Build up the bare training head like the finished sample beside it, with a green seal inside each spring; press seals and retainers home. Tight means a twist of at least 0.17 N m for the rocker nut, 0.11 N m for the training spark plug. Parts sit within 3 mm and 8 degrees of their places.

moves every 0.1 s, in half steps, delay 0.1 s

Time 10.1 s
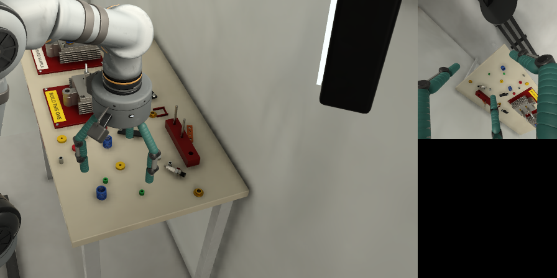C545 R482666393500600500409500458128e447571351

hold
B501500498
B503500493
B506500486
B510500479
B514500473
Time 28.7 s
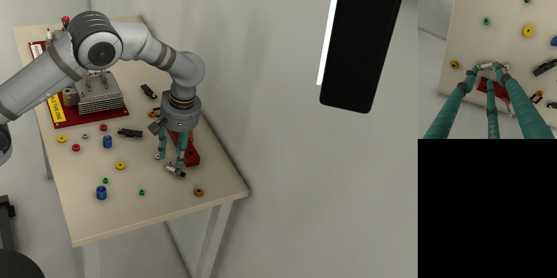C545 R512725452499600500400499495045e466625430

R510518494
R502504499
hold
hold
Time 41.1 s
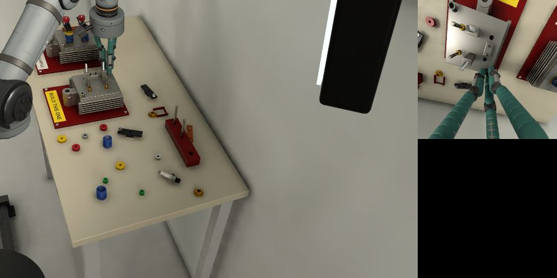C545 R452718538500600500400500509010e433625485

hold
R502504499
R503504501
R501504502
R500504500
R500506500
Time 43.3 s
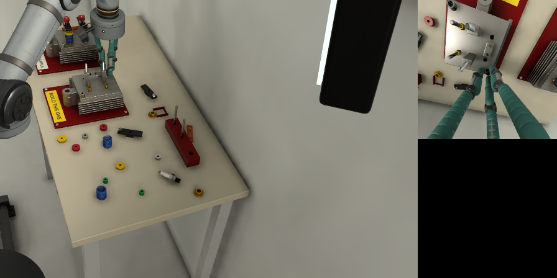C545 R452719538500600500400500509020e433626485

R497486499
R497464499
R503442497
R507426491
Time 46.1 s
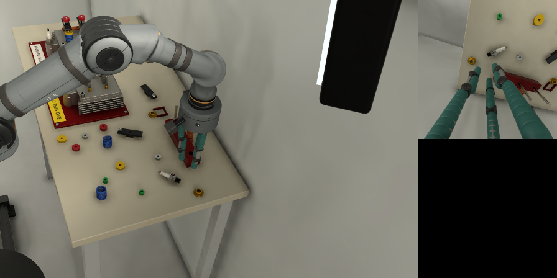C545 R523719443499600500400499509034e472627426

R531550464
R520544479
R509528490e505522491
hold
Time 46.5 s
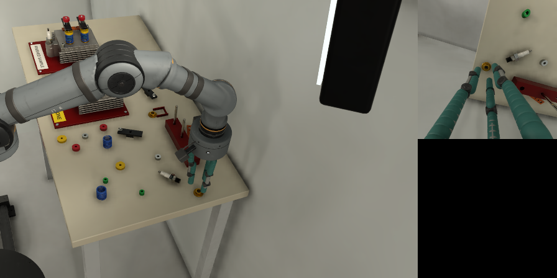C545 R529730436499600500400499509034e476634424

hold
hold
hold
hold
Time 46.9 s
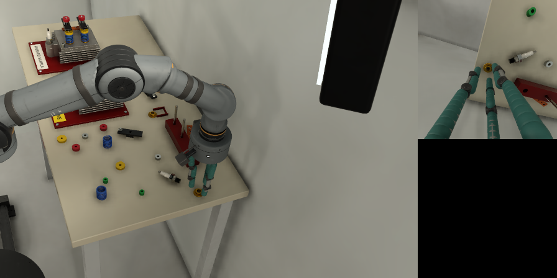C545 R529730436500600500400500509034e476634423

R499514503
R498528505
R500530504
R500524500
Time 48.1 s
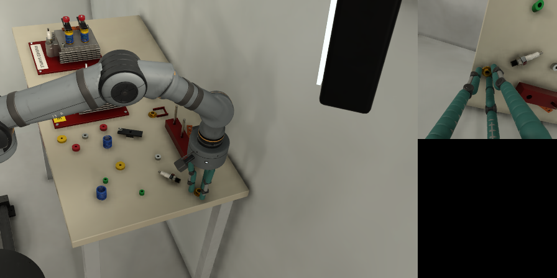C545 R529736437500600500400500509027e477637424

hold
hold
hold
hold
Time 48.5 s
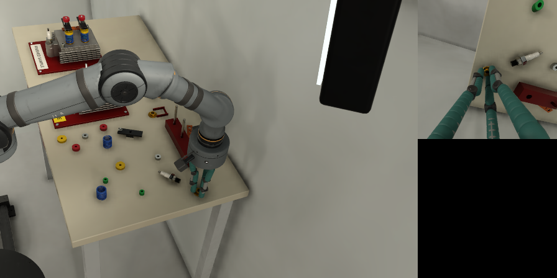C545 R529736437500600500400500509016e477637424

R500500500501500502494
R500496500
R498480501500500500500
R496460506
R481444518
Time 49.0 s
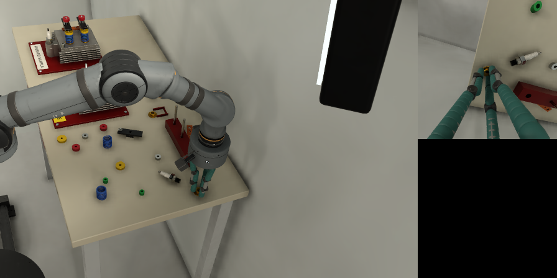C545 R529733437500600500400500509016e476635424

R468438532
R453438549
R439442563
R432448572
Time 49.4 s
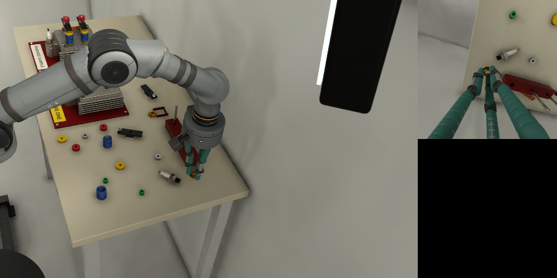C545 R521721445500600500400500509016e468623428

R430456573
R429464576
R427468576
R425470577e457478532
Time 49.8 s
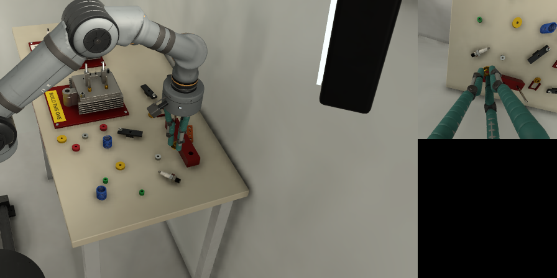C545 R506711461500600500400500509016e457614436

R425474577
R426476579
R426480579
R424482580
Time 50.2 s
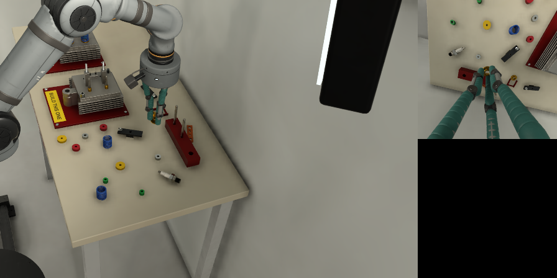C545 R491706478500600500400500509016e448610443

R424482580
R424486580
R424488580
R424492580
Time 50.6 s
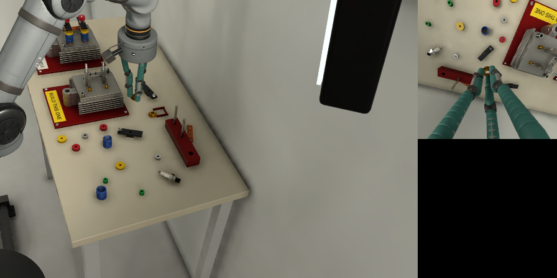C545 R477703493500600500400500509016e442608450

R426494579
R432500572
R441504562
R455512548
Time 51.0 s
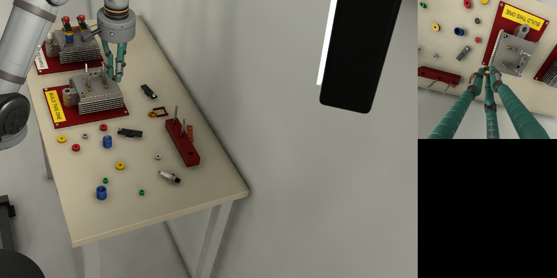C545 R459702512500600499400500509016e434608463

R468516534
R485516517
R495510504
hold
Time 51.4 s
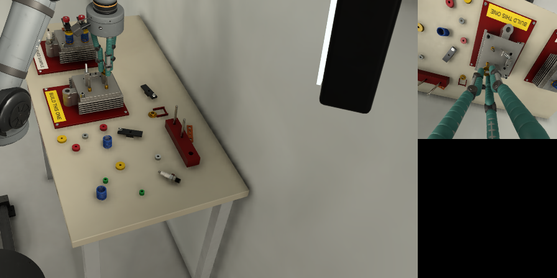C545 R454705518500600499400500509016e432610467

R499502498
hold
R500500500
hold
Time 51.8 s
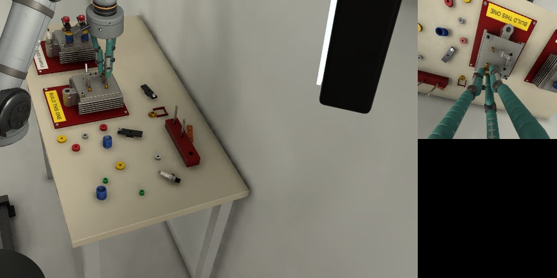C545 R454705518500600500400500509016e432610467

R500502500
R500506500
R500510500
R500512500
R500512500
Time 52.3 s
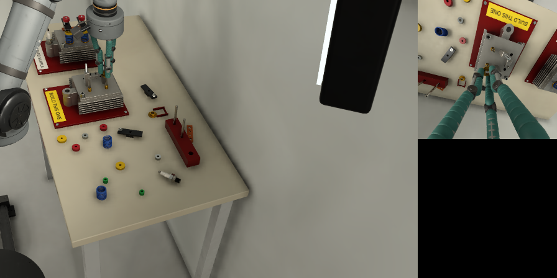C545 R454706518500600500400500509016e433611467

R499512498
R502512499
R502512499e504514499
R500510500e503510501
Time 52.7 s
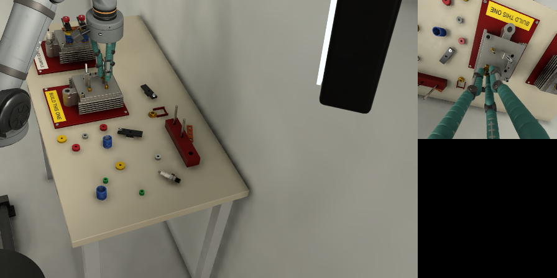C545 R454709518500600500400500509016e433612468

R500510500e501504504
R501510502e501502504
R500512500e501504504
R500512500e501504504
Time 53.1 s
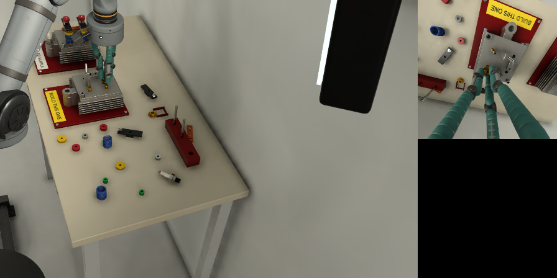C545 R454712518500600500400500509016e433613468

R500512500e503510501
R500512500e502508499
R499512498
R500510500
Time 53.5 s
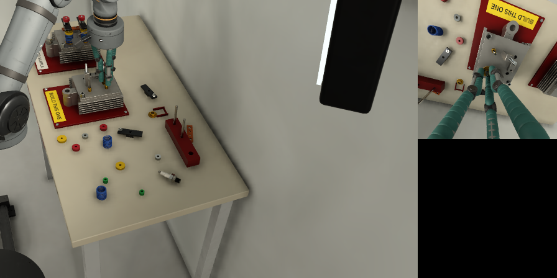C545 R454714518500600500400500509016e434615469

R500510500
R500512500
R500512500
R500512500
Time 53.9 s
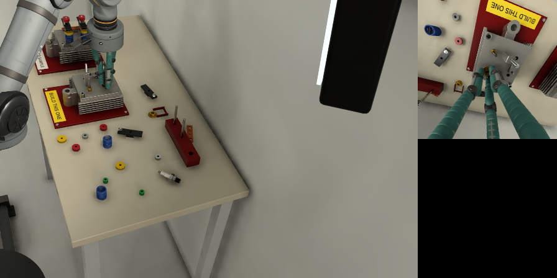C545 R454716518500600500400500509016e434615469

R500512500
R500510500
R500510500
hold
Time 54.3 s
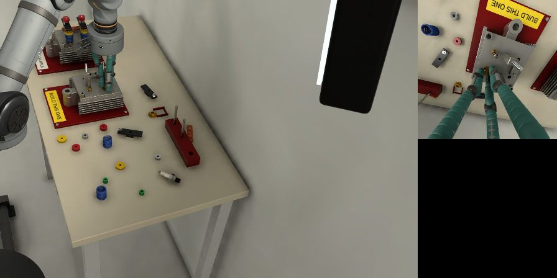C545 R454719518500600500400500509016e434617470

R500500500
hold
hold
hold
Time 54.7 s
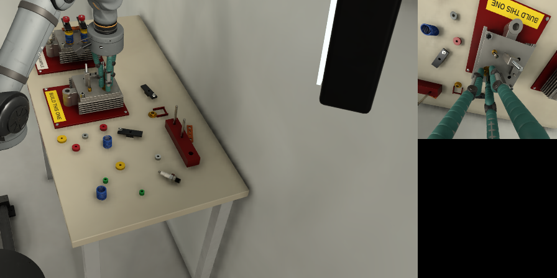C545 R454719518500600500400500509016e434617470

hold
hold
R500500500500500500510
R500500500500500500509
hold
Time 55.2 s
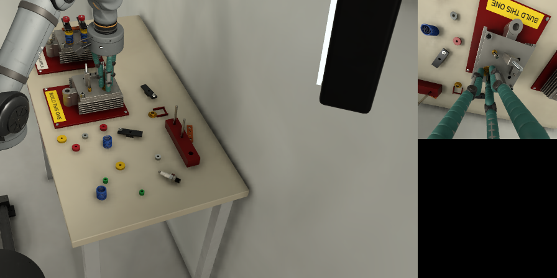C545 R454719518500600500400500509020e434617470

hold
R500498500
R500480500
R500458500
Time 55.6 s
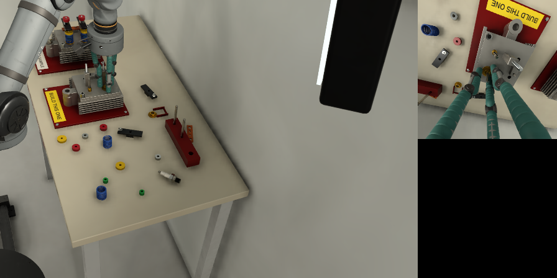C545 R454717518500600500400500509026e434616469

R508438499500502500500
R525430497500506500508
R557452492500512500500
R589484486498518501500
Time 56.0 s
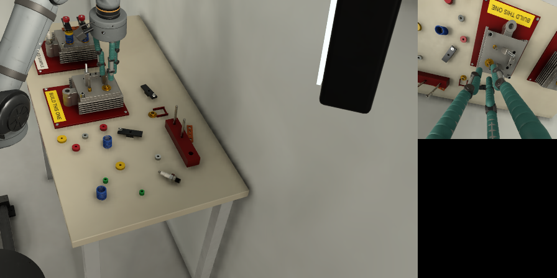C545 R459704517500600500401500513030e435611466

R604516484498520501500
R604538484500522500500
R594556486499522498500
R582570489499522498500
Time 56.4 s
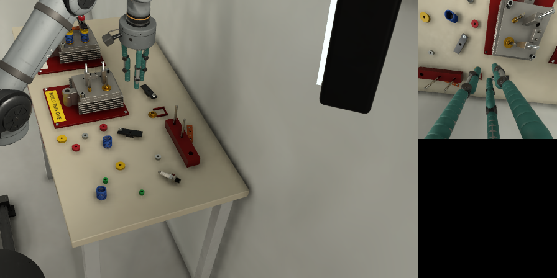C545 R478709514499600500404499527034e445617468

R564578492501520497500
R545578493501518497500
R526566494501512497500
R513552499502508499500
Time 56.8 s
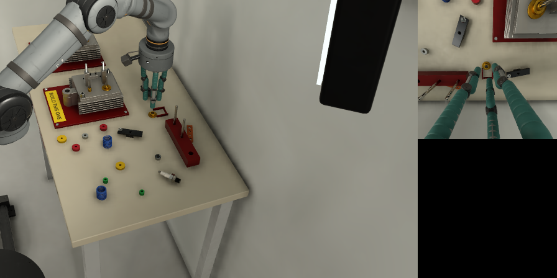C545 R491727511499600499409500541034e455630471

R504530500
R500512500
hold
hold
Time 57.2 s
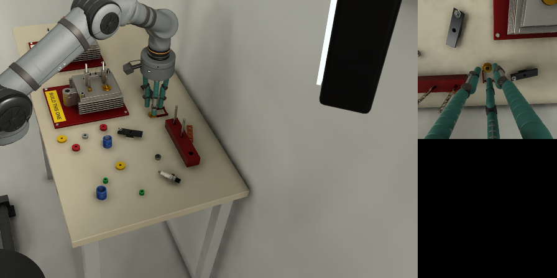C545 R491731511499600500409500542034e456632472

R500512500
R498524501
R497528499e501518497
R500522500
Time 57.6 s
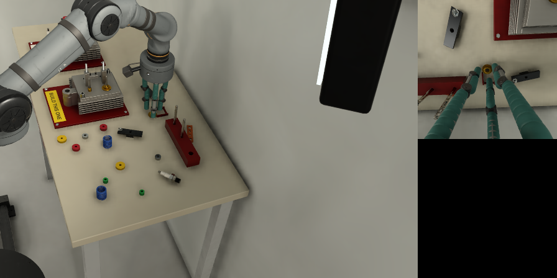C545 R491735512499600500409500542034e457634472

R500512500
R500504500
hold
R500498500500500500477
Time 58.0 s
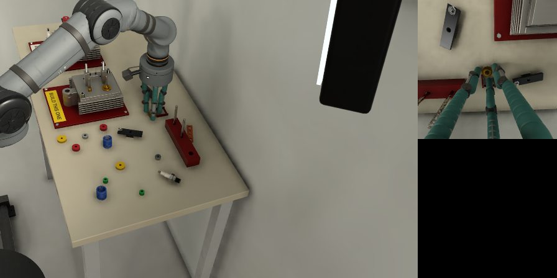C545 R491736512500600500409500542034e457635472

hold
R500500500
hold
hold
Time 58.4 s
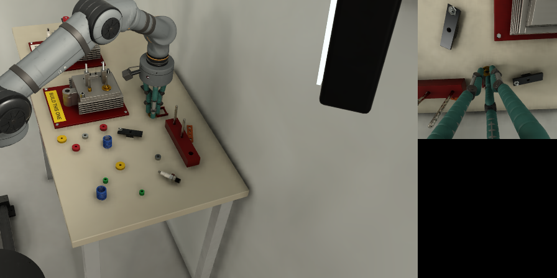C545 R491736511500600500409500542017e457635472

hold
R500500500500500500493
R500500500500500500504
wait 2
R500496500
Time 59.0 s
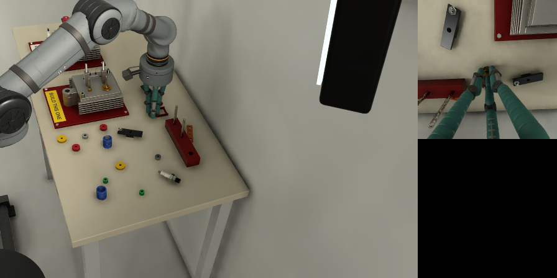C545 R491736511500600500409500542016e457635472

R498480501
R494458500
R478440500500494500500
R461428500500488500500
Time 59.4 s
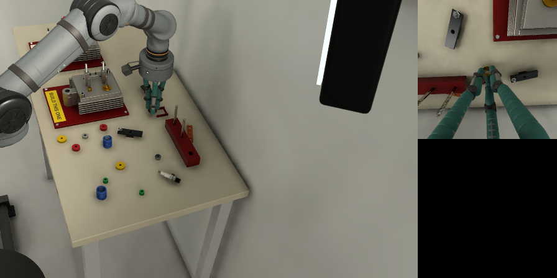C545 R489728512500600500409500541016e455630470

R440422500498482501500
R423424501498482501500
R409432500498482501500
R403440500498480501500
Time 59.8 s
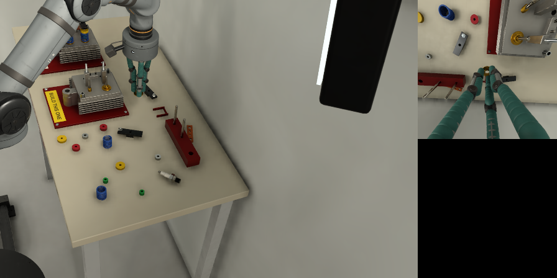C545 R474712512501600500404500528016e444616466

R399448500499480503500
R397456500499482503500
R401468501499484503500
R409480500498484501500
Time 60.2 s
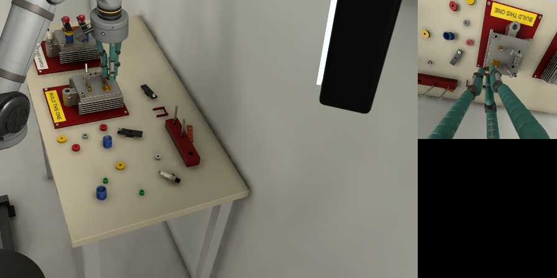C545 R453703512501600501401501515016e431607461

R431500500498488501500
R455516501499494503500
R479520502
R494514500
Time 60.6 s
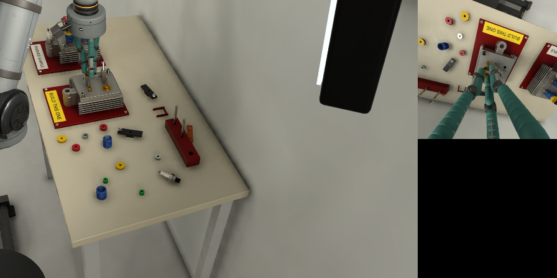C545 R442704512500600500400500509016e427605461

R498506501500498500500
R500500500
R500500500500500500500
hold
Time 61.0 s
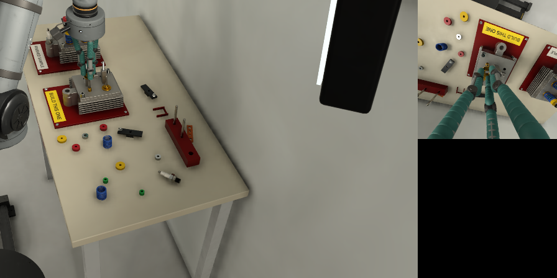C545 R442705512500600500400500509016e426606462

hold
R500502500
R500506500
R500510500
R500512500e501510497
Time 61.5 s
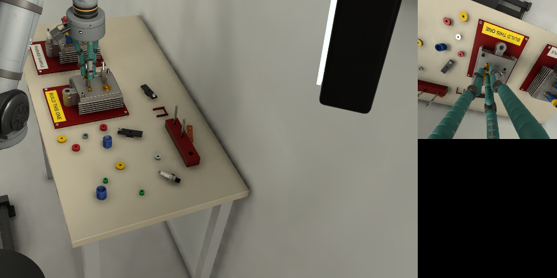C545 R442706512500600500400500509016e427606462

R500512500
R499510498
R500510500
R500512500
